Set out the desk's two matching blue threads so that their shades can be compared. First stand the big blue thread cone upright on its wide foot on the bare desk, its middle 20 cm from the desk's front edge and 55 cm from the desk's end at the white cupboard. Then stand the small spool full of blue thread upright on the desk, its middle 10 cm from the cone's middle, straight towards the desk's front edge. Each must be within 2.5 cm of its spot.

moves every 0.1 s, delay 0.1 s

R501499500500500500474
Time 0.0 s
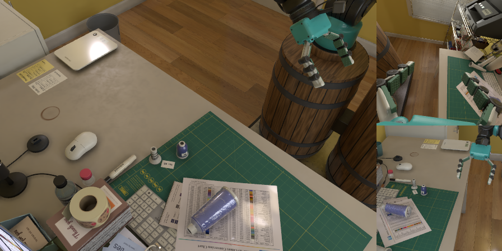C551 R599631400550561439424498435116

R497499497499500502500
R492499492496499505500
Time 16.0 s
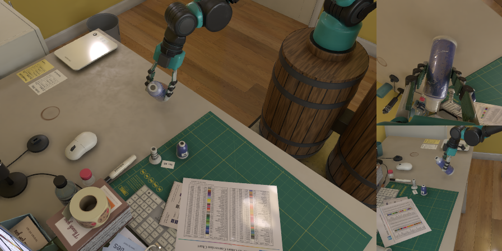C551 R480683438467592478587521456057

R492497496483508505500
R491498496484508505500
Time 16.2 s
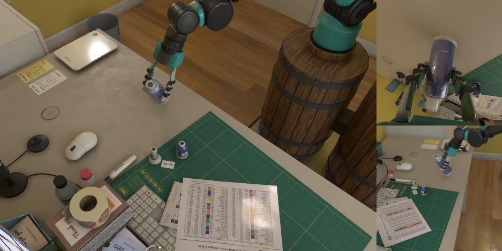C551 R478682437461587468583518448057

R491498496484508505500
R490498496484508505500
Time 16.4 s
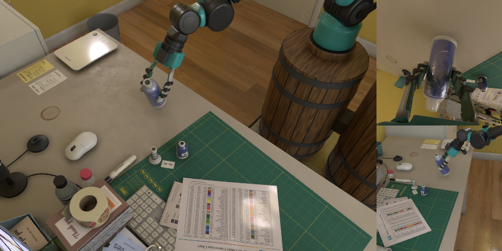C551 R476682436456581461579515441057

R490498496484508505500
R490499496484507505500
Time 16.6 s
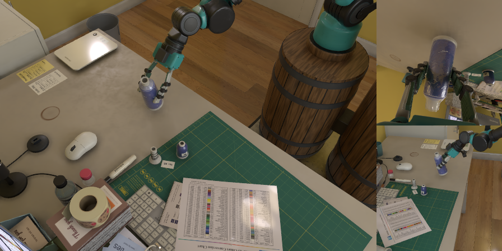C551 R473682435450574454575510434057

R490500496485507505500
R491503496487506504500
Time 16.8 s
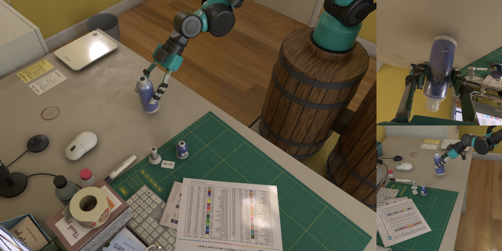C551 R471683434445566449571505430057

R494506497490505503500
R497508499494503502500
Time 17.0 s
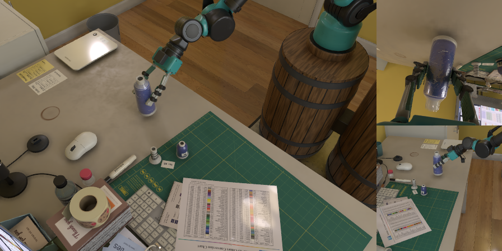C551 R469684433441560446568501427057

R499510500
R500508501
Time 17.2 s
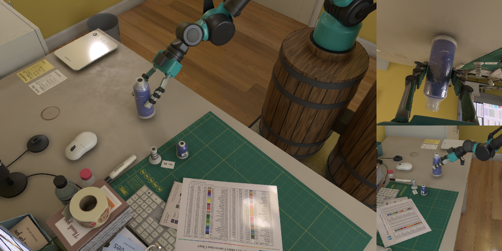C551 R468687433440559445567500426057

hold
hold
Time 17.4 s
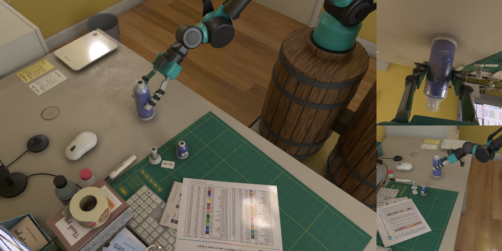C551 R468688434440559446567500426057

hold
hold
hold
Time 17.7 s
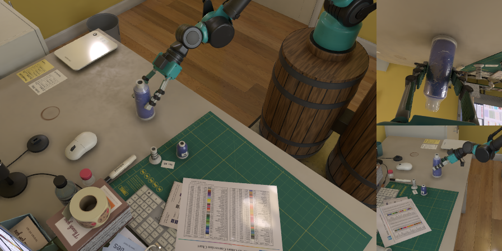C551 R468688434440559446567500426057

R501497500
hold
hold
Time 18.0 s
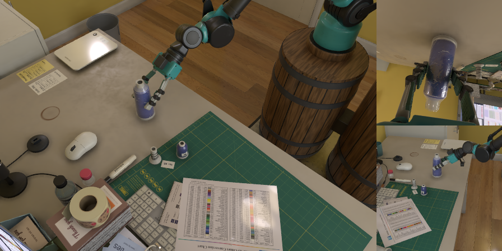C551 R468688433440559446567500426057

hold
R501498500500500500529
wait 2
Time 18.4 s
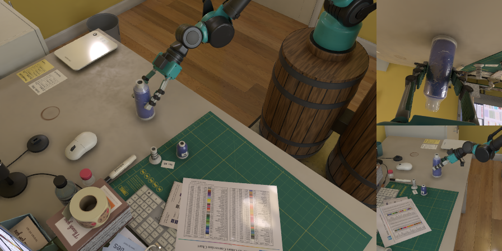C551 R468688433441559446567500426058

hold
hold
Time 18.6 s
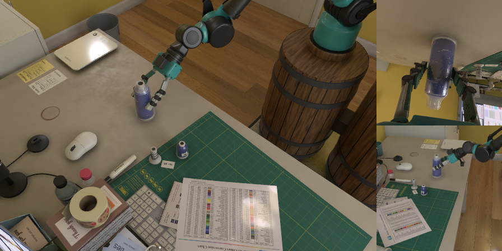C551 R468688433441559446567500426078

hold
hold
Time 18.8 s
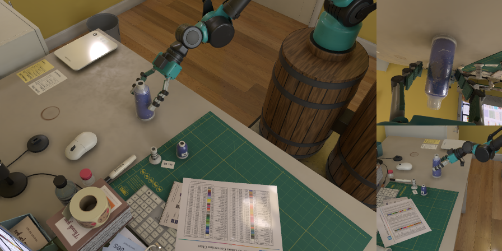C551 R468688433441559446567500426086

hold
R504497503
R509495507
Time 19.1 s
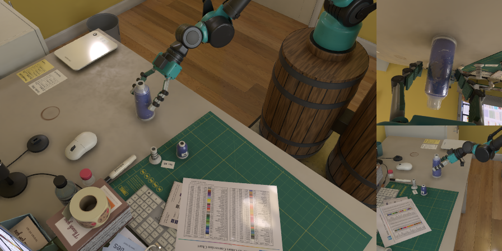C551 R469688434441559446567500426086

R515493513
R519491518
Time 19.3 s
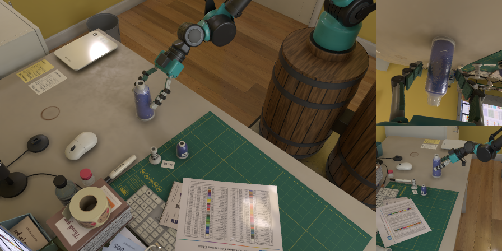C551 R472687436440559446567500426086

R526489518
R534486514
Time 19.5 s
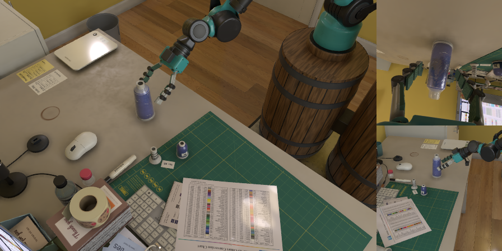C551 R477685440440559446567500426086

R539486501500499500478
R540487484501497499500
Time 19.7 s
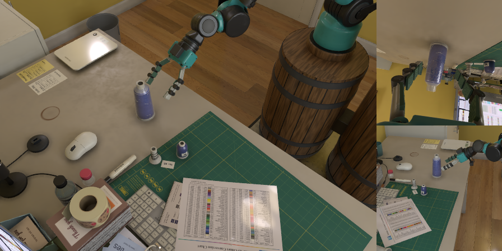C551 R485682441441559445568500426086

R538489471502496498500
R535490465503495498500
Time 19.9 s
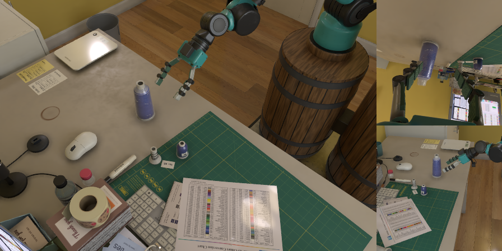C551 R493680435443561445570500428075

R533491462502494498500
R532492461502494498500
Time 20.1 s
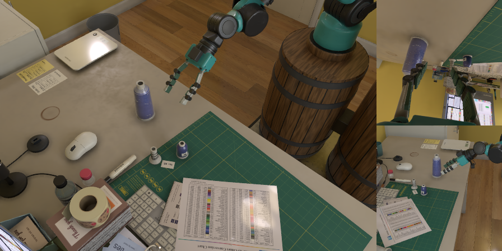C551 R500678427446563444573500431064

R531494461502495498500
R529496461502495498500
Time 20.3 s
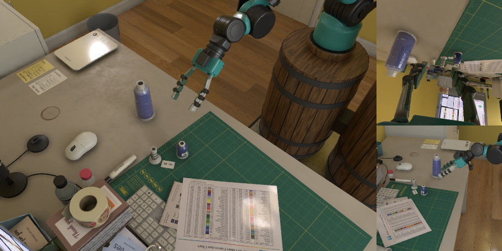C551 R507677418449565443575501434064

R521500465501496498500
R510506471501497498500
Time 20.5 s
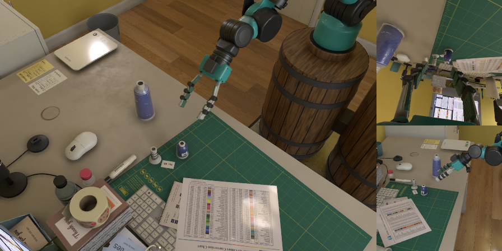C551 R511677410452566442577500436064

R502511479
R497511486500498500500
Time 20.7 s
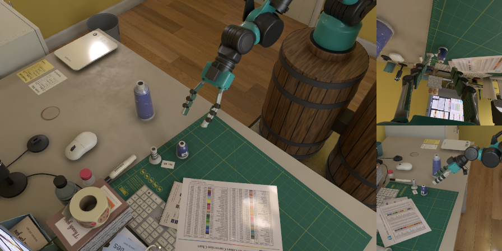C551 R512680405453567442578500437064

R497507493
R498502497
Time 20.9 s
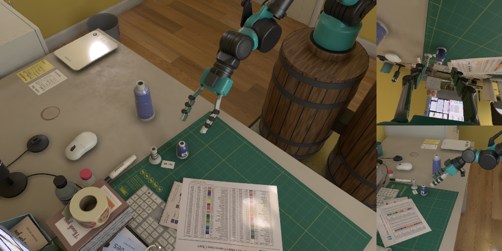C551 R511682403454567442579500438064

R500499500
hold
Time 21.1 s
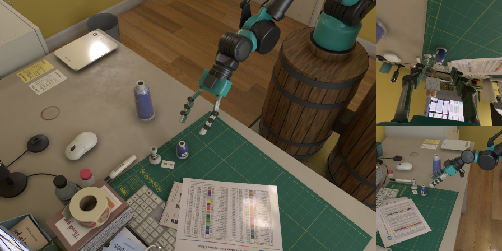C551 R511682403454567442579500438064

hold
hold
R499503497
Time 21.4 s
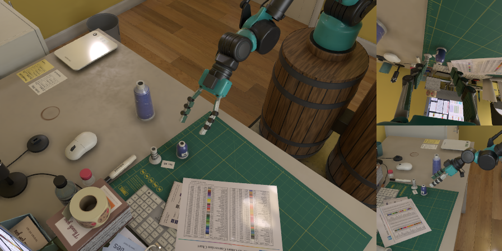C551 R511682403454567442579500438064

R496508494
R493514490
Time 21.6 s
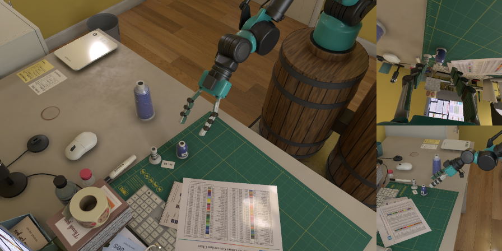C551 R510684401454567442579500438064

R491517488
R490520485
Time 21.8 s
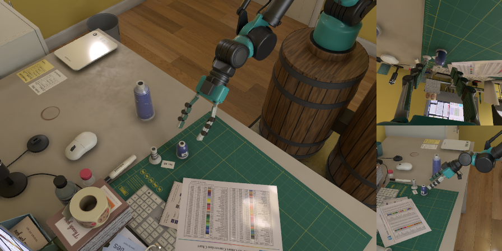C551 R507688399454567442579500438064

R489521485
R490519486
